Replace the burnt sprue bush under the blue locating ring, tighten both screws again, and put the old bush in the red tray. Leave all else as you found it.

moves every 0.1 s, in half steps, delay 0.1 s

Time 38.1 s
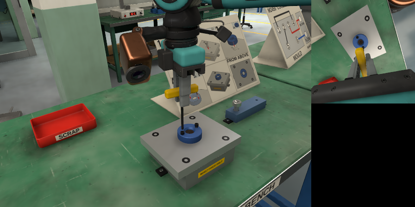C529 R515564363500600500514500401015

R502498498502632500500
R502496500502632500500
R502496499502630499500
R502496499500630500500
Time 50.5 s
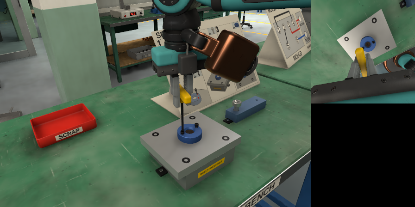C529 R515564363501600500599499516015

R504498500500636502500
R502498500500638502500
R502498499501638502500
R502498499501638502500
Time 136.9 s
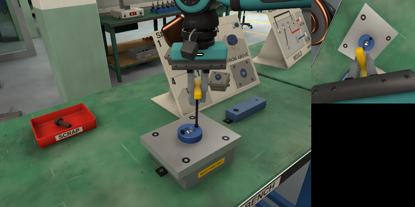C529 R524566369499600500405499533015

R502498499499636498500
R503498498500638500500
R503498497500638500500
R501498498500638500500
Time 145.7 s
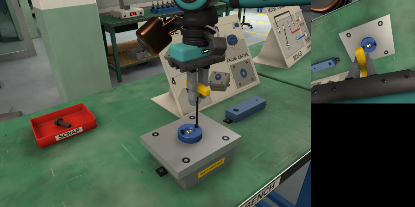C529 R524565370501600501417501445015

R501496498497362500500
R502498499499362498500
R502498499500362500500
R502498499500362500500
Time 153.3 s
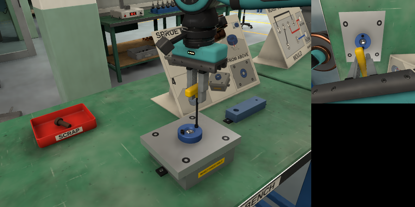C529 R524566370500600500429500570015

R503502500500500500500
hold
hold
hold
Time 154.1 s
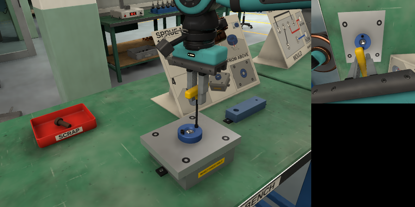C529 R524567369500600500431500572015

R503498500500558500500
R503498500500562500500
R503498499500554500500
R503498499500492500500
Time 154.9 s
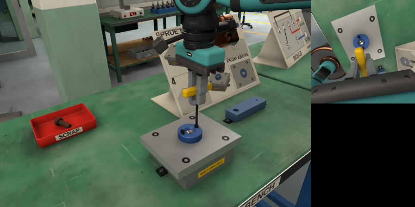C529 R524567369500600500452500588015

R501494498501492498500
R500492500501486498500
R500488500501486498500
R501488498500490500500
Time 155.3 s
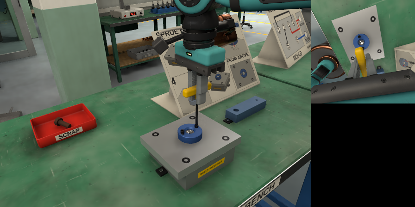C529 R524566369500600500447500585015

R498484496500482500500
R491484492499470502500
R475486483500458500500
R461492472500454500500
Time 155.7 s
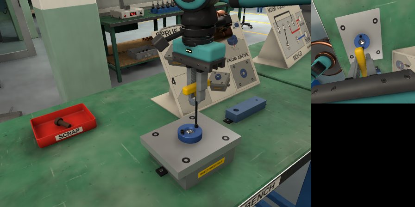C529 R523564369500600500437500578015

R454496467500454500500
R459498470499448501500
R475496479498422501500
R489496491500392503500
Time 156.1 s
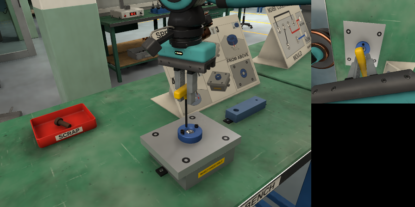C529 R516564364501600500417501556015

R498498497501372502500
R502498499501364502500
R502498500500362500500
R502498500500360500500
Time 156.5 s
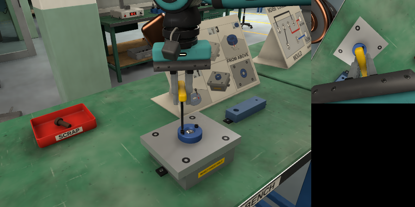C529 R515564363500600500400500495015

R502498499500360500500
R503498499500360500500
R501496498500360500500
R502496499497360500500
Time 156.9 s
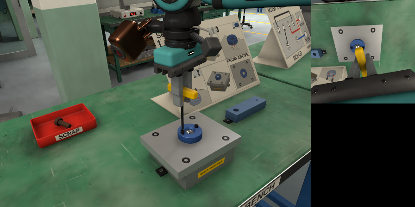C529 R515564363500600501444501417015

R502498499497360499500
R502498499498360499500
R502498500500360500500
R502498498500360500500
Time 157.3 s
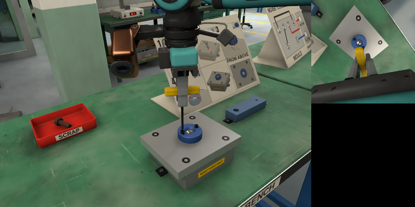C529 R515564363500600500524500403015

R503498499500360500500
R503496499498360499500
R503496500499360499500
R503498501499366498500
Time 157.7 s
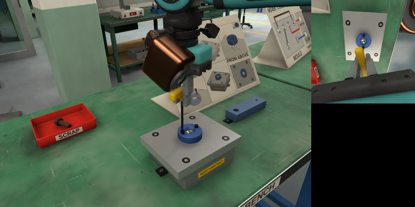C529 R515564363499600500588501452015

R502502499502406499500
R502508500502450500500
R502508498
R502508498
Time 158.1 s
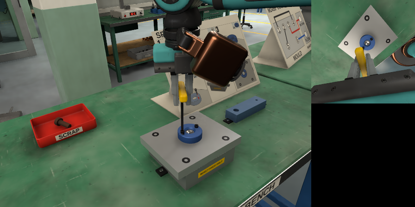C529 R515564363500600500600500501015

hold
R502502500500500500500
hold
R502498500
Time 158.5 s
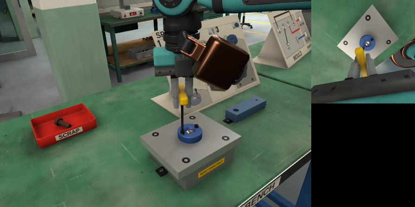C529 R515566363500600500600500503015

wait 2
R502498500500542500500
R502498500500586500500
R502498500500620500500
R502498500500630502500
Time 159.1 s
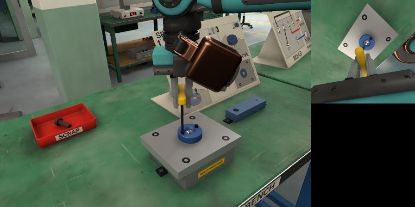C529 R515566363500600500596500474015

R502498499501630502500
R502498499501632502500
R501498499501632501500
R503498500502632501500
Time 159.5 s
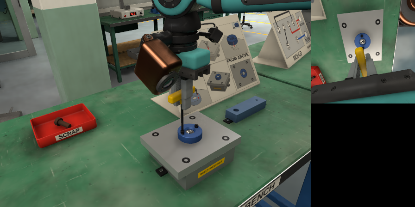C529 R515566363500600500550500414015

R503498499502630501500
R502498500500630502500
R502498500500630500500
R502498500500632500500
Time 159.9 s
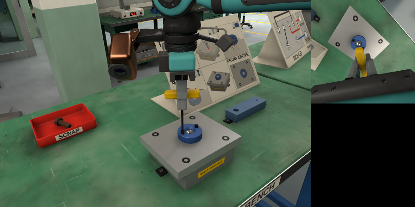C529 R515566363500600500475500403015

R502498499502632499500
R502498499501632502500
R503498500501632501500
R503498500502632501500
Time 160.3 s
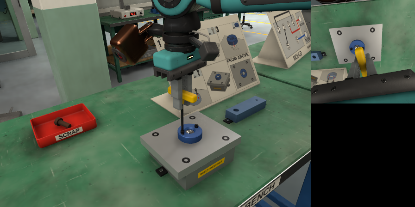C529 R515566363500600500420500441015

R503498499500630500500
R502498499500630500500
R502498498500630500500
R502498498500632500500
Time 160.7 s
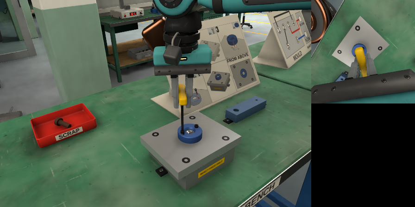C529 R515566363499600500403499523015

R501498497500632500500
R502498499500632500500
R501498499500632500500
R501498498498630499500
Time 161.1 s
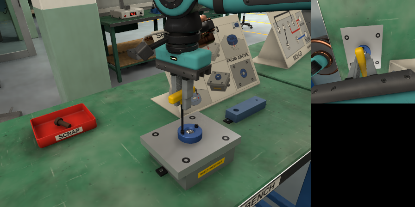C529 R515566363500600501448499585015

R501498498498630499500
R501498498498624499500
R502496500500588502500
R502492500500546502500
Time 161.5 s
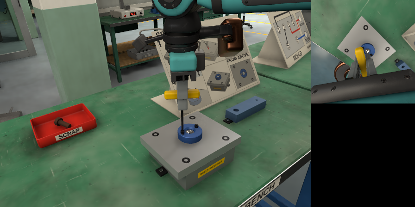C529 R515566363500600501520499598015

R502488499
R502486499500496500500
R502488499500456500500
R502494499500412500500
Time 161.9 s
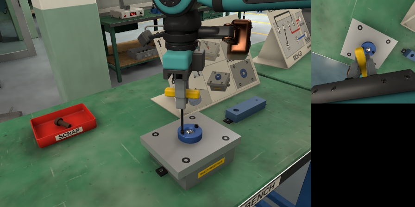C529 R515564363500600501529499596015

R502496499500378500500
R502496500500366500500
R502496500500364500500
R502498501500364500500
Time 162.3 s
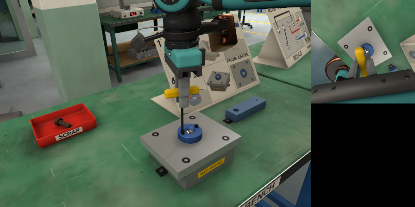C529 R515564363500600500462500593015

R503498499502364501500
R501498498502362501500
R502496499501362502500
R502496499500362500500
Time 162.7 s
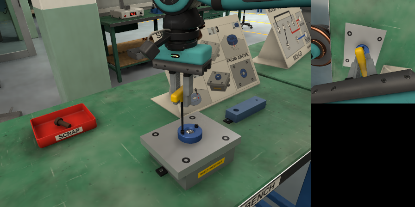C529 R515564363500600501407500536015

R502498499500362500500
R502498500500362500500
R502498498500362500500
R503496499498362499500
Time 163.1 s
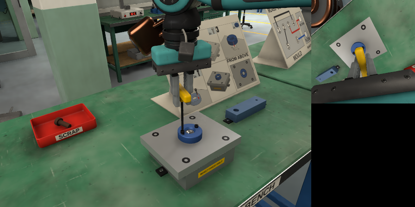C529 R515564363500600501406501466015

R503496499498362499500
R501496499497364500500
R502498499498364501500
R502498499498364501500
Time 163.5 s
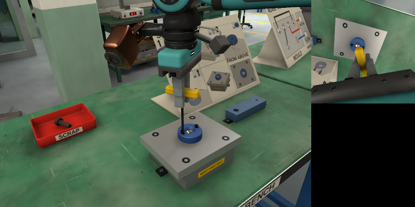C529 R515564363500600501470501405015

R502498500500362500500
R502498500500362500500
R502498500500362498500
R503496499499362497500
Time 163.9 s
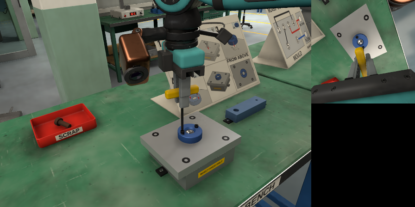C529 R515564363500600501549501413015

R503496500500362497500
R501496499499362499500
R502498499500362500500
R502498499500370500500
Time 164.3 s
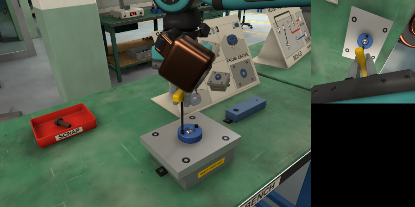C529 R515564363500600500597500476015

R502502500500408500500
R502504500500452498500
R502506498
R502506499
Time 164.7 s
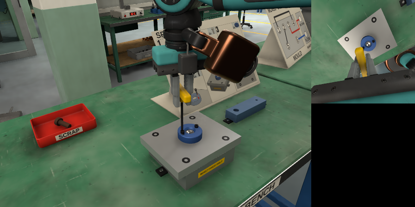C529 R515565363500600500597500525015

R502504499
hold
hold
hold
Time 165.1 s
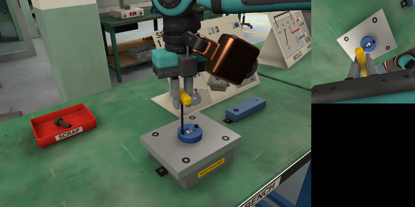C529 R515566363500600500596500526015

R502498499499544502500
R502498499499590502500
R502498498500626502500
R502498500500636500500
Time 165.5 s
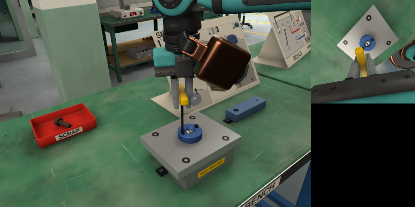C529 R515566363500600500600500496015

R502498500500636500500
R502498499500638500500
R502498499501638502500
R503498500501638501500
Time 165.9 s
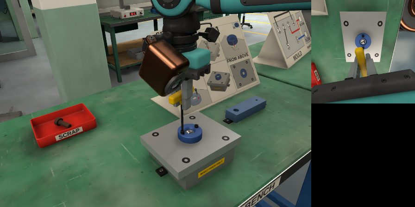C529 R515566363501600500558500418015

R503498499501636503500
R503498499499636502500
R502498500500638502500
R502498500500638500500
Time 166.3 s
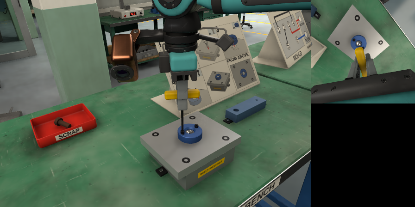C529 R515566363500600500490500400015

R502498500500638500500
R502498499502638499500
R502498499502638499500
R501498499501638499500
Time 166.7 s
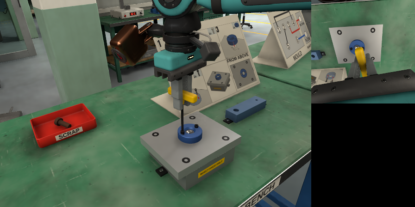C529 R515566363500600500415500448015

R503498499502638501500
R503498499502636501500
R502498498500636500500
R502498498500638500500
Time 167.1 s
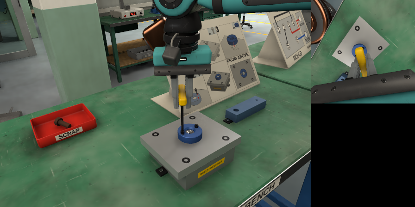C529 R515566363500600500403500526015

R501498498500638500500
R502498499500638500500
R502498499500638500500
R501498498499638502500
